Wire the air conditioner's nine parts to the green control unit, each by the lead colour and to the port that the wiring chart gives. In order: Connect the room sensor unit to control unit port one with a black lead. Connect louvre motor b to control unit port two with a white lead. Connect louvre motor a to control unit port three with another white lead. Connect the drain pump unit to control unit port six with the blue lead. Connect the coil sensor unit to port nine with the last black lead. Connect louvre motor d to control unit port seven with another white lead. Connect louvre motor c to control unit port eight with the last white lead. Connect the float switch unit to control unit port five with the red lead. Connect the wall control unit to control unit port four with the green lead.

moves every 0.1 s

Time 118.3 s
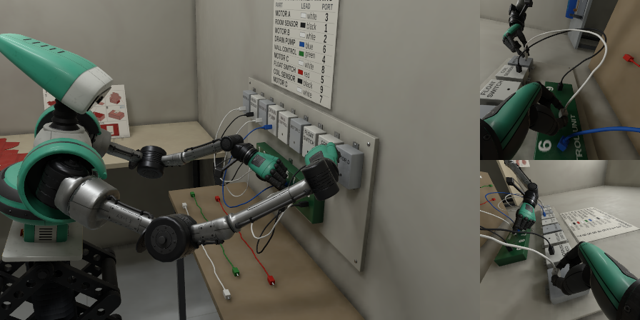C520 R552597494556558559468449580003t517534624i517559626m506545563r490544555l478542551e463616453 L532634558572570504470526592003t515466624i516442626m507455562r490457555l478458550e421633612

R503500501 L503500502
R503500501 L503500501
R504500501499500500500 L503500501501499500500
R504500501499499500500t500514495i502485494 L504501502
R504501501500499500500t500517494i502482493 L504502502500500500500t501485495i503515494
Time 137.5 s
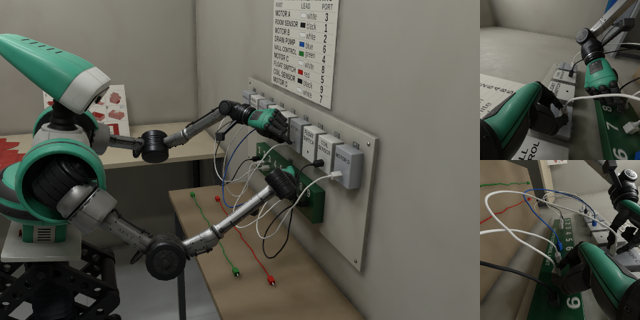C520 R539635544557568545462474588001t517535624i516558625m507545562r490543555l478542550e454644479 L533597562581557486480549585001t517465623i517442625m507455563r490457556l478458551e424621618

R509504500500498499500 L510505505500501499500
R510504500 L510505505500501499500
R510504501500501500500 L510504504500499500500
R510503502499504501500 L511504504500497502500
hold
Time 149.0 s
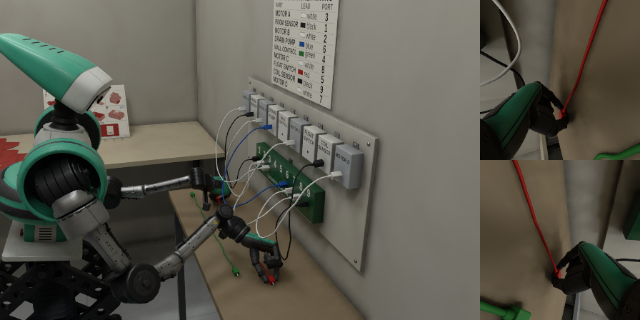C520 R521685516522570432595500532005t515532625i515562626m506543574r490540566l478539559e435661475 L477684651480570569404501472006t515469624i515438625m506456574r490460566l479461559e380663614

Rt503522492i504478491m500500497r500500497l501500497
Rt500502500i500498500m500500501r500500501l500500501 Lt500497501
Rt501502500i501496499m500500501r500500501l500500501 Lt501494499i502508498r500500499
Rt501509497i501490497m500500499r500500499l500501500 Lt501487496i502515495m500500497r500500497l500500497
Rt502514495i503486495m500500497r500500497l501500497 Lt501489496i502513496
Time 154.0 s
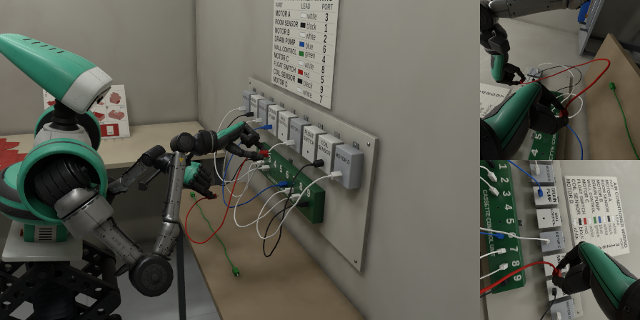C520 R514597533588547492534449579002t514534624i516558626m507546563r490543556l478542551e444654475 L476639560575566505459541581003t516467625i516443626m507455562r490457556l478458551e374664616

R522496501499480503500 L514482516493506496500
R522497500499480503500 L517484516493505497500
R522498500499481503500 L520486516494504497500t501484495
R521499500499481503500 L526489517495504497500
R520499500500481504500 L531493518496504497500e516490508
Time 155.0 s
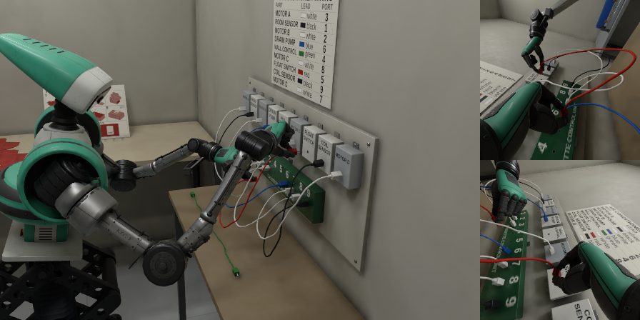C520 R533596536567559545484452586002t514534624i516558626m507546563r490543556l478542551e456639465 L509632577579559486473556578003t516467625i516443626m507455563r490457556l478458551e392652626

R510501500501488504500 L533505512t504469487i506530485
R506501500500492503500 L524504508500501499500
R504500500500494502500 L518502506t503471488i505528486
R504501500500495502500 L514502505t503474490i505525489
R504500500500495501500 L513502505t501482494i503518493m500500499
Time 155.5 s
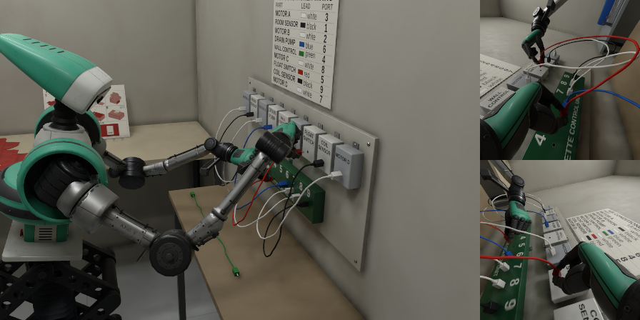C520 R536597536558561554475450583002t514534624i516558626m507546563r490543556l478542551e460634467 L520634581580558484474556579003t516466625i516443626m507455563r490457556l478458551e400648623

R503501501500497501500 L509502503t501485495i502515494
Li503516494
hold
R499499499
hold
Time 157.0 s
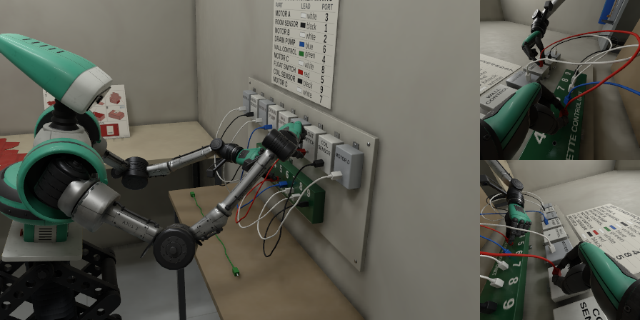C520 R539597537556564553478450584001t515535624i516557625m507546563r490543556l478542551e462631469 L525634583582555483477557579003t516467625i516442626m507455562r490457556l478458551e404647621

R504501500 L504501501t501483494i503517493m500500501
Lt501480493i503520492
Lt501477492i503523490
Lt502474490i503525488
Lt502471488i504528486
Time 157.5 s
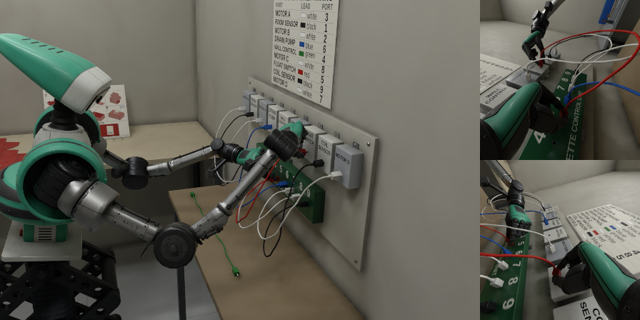C520 R539597537556564554477450583002t515535624i516558625m507546563r490543556l478542551e462631470 L525634583582555483477557579003t516467625i516443626m507455563r490457556l478458551e404647620

R503501500500500500500t505533484i507468483 Lt503466484i506533482
R504502500500499500500t505535483i507466481 L503500502500501501500t504464482i507535480
R506502500500498499500t505536482i507465480 L505500503500501503500t504463482
R507503500500498499500i507465481 L506501503500501502500i507536479
R508503500500498500500 L507502503
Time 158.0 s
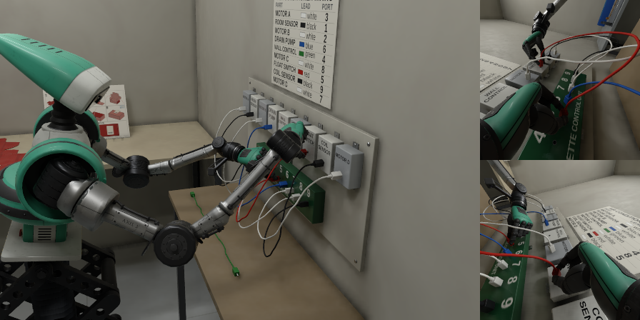C520 R540597537555563555474450583002t515535624i517558626m507546563r490543556l478542551e463630470 L525634583580557482477557579002t515466624i516443626m507455563r490457556l478458551e405646621

R508504501 L507503503
R508504501500499500500 L507503503
R509504501500499500500 L508503504500500499500
R510504500500499500500 L509503504500501498500
R510504501500498499500 L509504504
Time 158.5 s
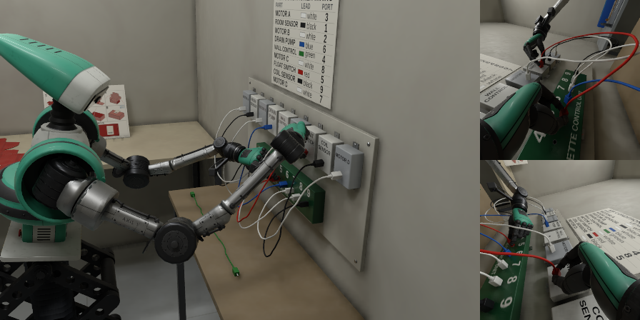C520 R541597537553562557471450581002t516535624i517558626m507545563r490543556l478542551e463628471 L526634583581556480480557579002t516466624i516443626m507455563r490457556l478458551e406646620

R510505501 L509504504501501499500
R510505502500501500500 L509503504500499500500
R510505503500504502500 L510503503500497502500
R510505503
R508504501499501501500 L507503503
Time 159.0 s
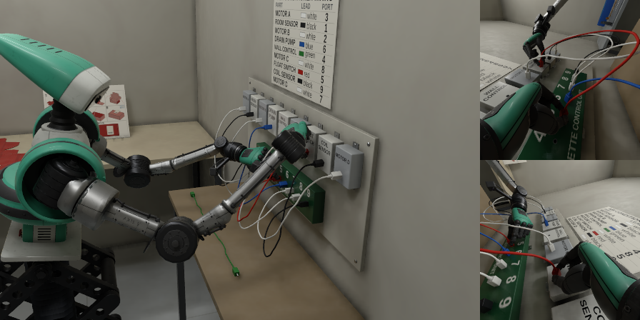C520 R542597537553563557472449582002t516535624i517558626m507545563r490543556l478542551e464628472 L527634583580557481478557579002t516466624i516443626m507455563r490457556l478458551e407645620

hold
hold
R507504501500502500500t504534484 L506503503t502465483i507535480
R506503502500504501500t503532485i506467482 L505502502500498501500t501467485i506533482
R504502501500504501500t503530486i506468484 L504501501t501469486i506532483
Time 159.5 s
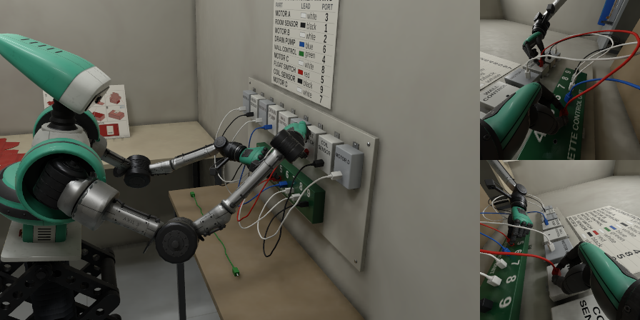C520 R542597537554563555474450583002t516535624i516558626m507545563r490543556l478542551e463628471 L527634583580557482477557579002t516466624i516443626m507455563r490457556l478458551e407645620

R503502501t503530487i505469485 L503501501t502470487i506531484
R502501501500502500500t503529487i505470485 L501501500i505530485
R501500500t503529488i505471486 L500500500500500499500t501471488
R499500500t503528488 L499500500500501499500i505529485
R498500500 L498499499
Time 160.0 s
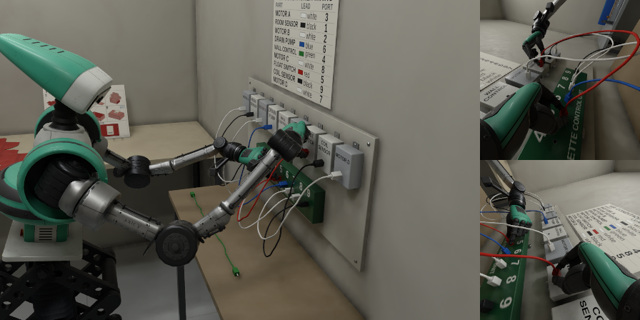C520 R541597537556563554476450583002t515535624i517558626m507545563r490543556l478542551e463630470 L527634583581556482478557579002t515466624i517443626m507455563r490457556l478458551e406646620

R498499500 L498499499
R498499500
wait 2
R499499500t502515496i502485495 Lt501485495i502515494
R500500500t501500500i500499500 L499499499t501500500i500501500
Rt500499500i500501500 L500499500t500501500i500499500
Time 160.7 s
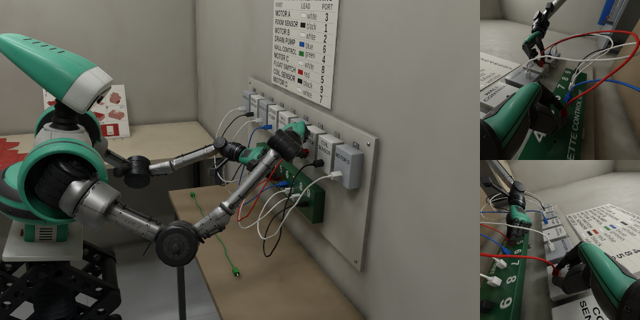C520 R541597538556563554476450583003t515534625i517558626m507545563r490543556l478542551e463630470 L526634583580557482478557579003t514467625i516442626m507455563r490457556l478458551e406646620

R500499499t500499500i500501500 L499499500t500501500i500499500
R495494495t500499499i500502499 L492494502t500501500i500498500
R488488489499501499500t500498499i500502499 L482488503t500502500i500498500
R478485485498501499500t500495499i499506499m500498503r500498503l501498502 L471483503500501500500t500505499i499493499m500502503r500502504l500501503
R470485484497501499500t500496500m500499504r501497504l500499503 L463481500499502500500t501503499i499494499m500501503
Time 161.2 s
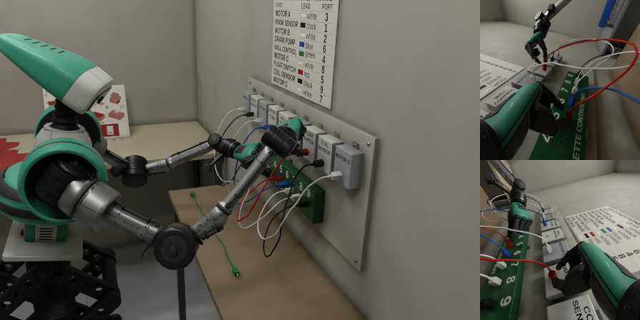C520 R538594535557563553476451584007t514531624i517562625m507545563r490543556l478542551e462630467 L522631584581556482478557579008t514470625i516439626m507455563r490457556l478458551e401647624

R464487485496501499500i499503500m500499507r500498506l501498506 L457479497498503501500m500501507r500502507l501502506
R461490485495501499500i499500500m500501505l500500504e491508483 L452479494497503501500i499499500r500500504l500501503
R459492485495502499500m500500504l500500502 L450479492497504502500r500500504l500500503
R458494485494502499500r500500502l500500502 L449480492497504502500m499500502r500500502l500500502
R458497486493501500500m500500502r500500502 L449480493497504502500t500499501m499500502r500500502
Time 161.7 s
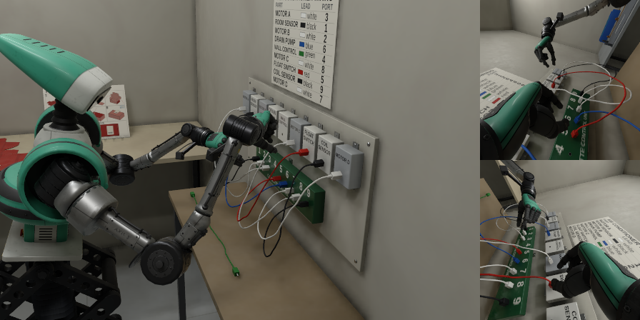C520 R517588526560566545478459589012t514528624i515566625m507544571r490540563l478540557e457634457 L495619581578557475481560578012t515473624i515434625m507457571r490459564l478460557e387649633

R457501487493501500500m499500502r500500502 L448483496498503503500m500500502r500500502
R457510488492501502500m499500502r500500502l501500501 L448488504498502504500m500500502l501500501
R458521489491500504500m500500502 L448495512498501506500m500500502r500501501
R462532490491499506500 L453502521499499508500m500500502
R467540492491499507500l500499501e478518488 L458508527500498509500l500501501e453495507
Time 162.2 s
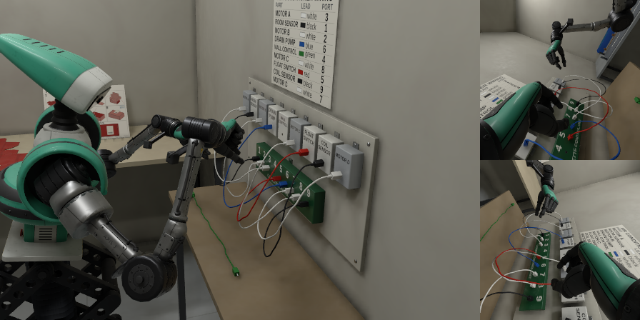C520 R495596519558574535480471594012t514528624i515566625m506544573r490540566l479540559e449638447 L468615584573562472478561576011t515472625i515434625m506457573r490460566l479460559e365646641

R473545494491498508500m500500501 L465514532500497510500
R477549496491498509500 L471518535501496510500
R481551498491498509500 L476520538502495510500
R484552499492498509500 L478522539502494510500
R487552499492498510500e473516495 L481524541502494511500
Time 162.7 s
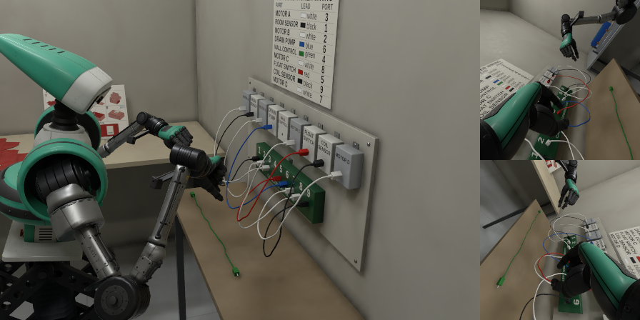C520 R483622517546585524481483597012t514528624i515566625m507544574r490540566l478539560e435648442 L453624602564574478462555574011t515472625i515434625m507457574r490460566l479461560e345646638

R488552500492498509500e474514497 L483525541502494511500
R489553501493499509500e474512496 L484526542503493511500
R490553502493501508500e475510495 L484528543503491511500
R492552502493504507500e476508495 L484529543504490511500
R494550502493506505500e477507497 L484530542505488510500
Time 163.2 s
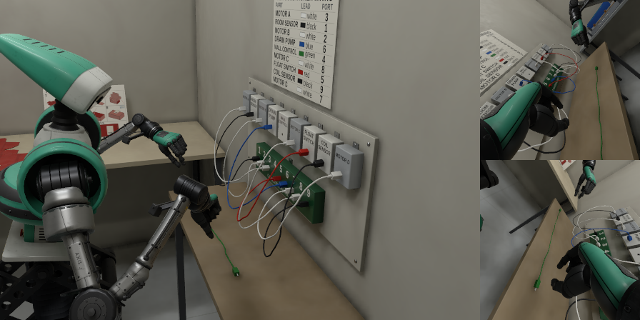C520 R477650517532594512483493598012t514528624i515566625m507544574r490540566l478539560e421654440 L444638624552585490443543570011t515472625i515434625m507457574r490460566l479461560e335646634

R496547503493510503500 L485531540507487510500
R498542504494513502500 L486531537508485509500
R501534505494515499500 L487529532508484508500
R503527506495516497500 L489527527508484507500
R505519506496517495500 L492523521509485506500
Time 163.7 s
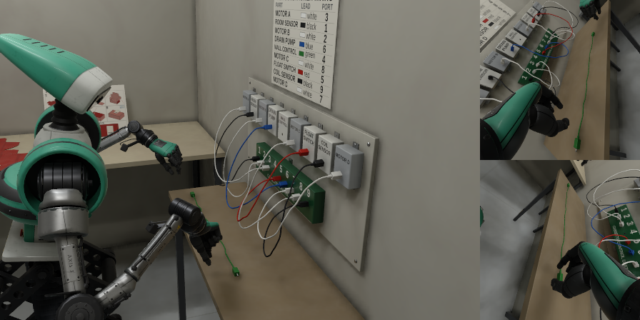C520 R476670518531595496503503600012t514528624i515566625m507544574r490540566l478539560e412657440 L437653641540591510423527558011t515472625i515434625m507457574r490460566l479461560e326645628

R507513506496518494500 L494520516509486504500
R508507506497518493500 L495518511509487503500
R508504506497518493500 L496516509508487503500
R509502506497517493500 L498514507508487503500
R510501506497517493500 L499514506508488502500
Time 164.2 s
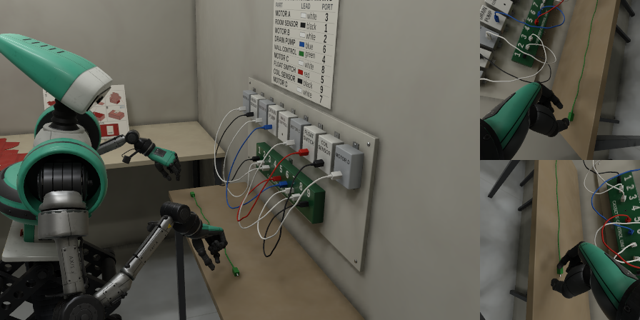C520 R481676521537590478538507592012t514528624i515566625m507544574r490540566l478539560e410662447 L433663649526590534408513538011t515472625i515434625m507457574r490460566l479461560e322646624

R510500506497517493500 L499514506508488502500
R509501505497517493500 L500513506508488502500
R510501505496517493500 L501512506508488502500
R510501506496518493500 L503512506508487502500
R510501506496518493500 L504512506508487502500
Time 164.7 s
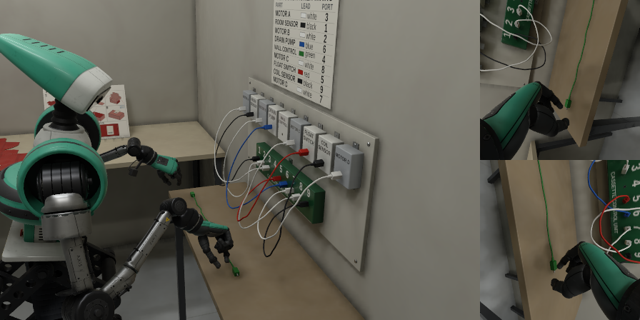C520 R486676522538584462563507578012t514528624i515566625m507544574r490540566l478539560e411667459 L433669653515586549402506520011t515472625i515434625m507457574r490460566l479461560e323650620

R510501506496517494500 L506511506508487502500
R511501506496517494500 L509511507508486502500
R511501506495517494500 L514510507508485502500
R511501505495517495500 L520508507508485502500
R511501505495517495500 L526505507508484502500
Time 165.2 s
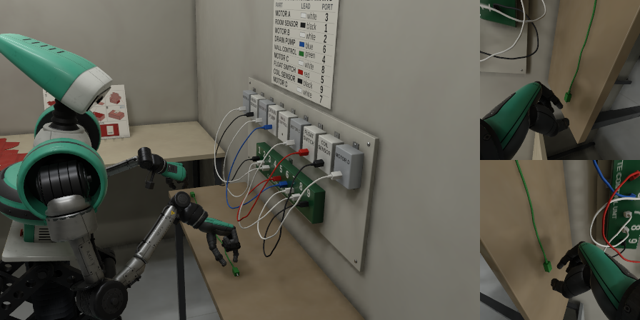C520 R491677525531576443586503551012t514528624i515566625m507544574r490540566l478539560e415669473 L438675658496578563400501492011t515472625i515434625m507457574r490460566l479461560e336659617

R511500505496515496500 L528502506507485502500
R509500504496512497500 L528500505506487502500
R507500503497509497500 L524500504505490501500
R505500502498507498500 L518500503504492501500
R502500501499504499500 L510500501
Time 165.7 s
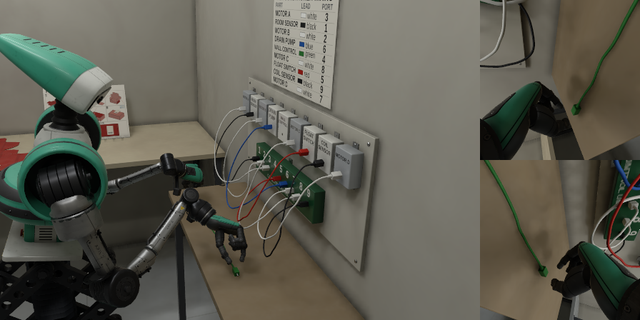C520 R496677526522571433595500532012t514528624i515566625m507544574r490540566l478539560e420668483 L451676661479571567405500470011t515472625i515434625m507457574r490460566l479461560e357664616

hold
hold
hold
hold
R500508500499499500500 L499507500500499500500
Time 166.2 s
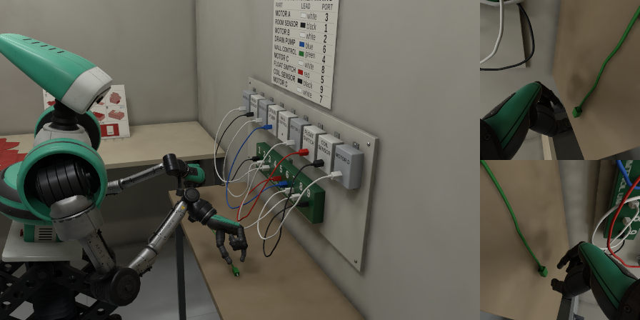C520 R496677526522571432595500530012t514528624i515566625m507544574r490540566l478539560e420668483 L451676661478570568405500469011t515472625i515434625m507457574r490460566l479461560e358665616

R499515500499497500500 L498514500
R499517500 L499517500
R499514500 L500514500
R500512500 L500512500
R500510499 L500510500
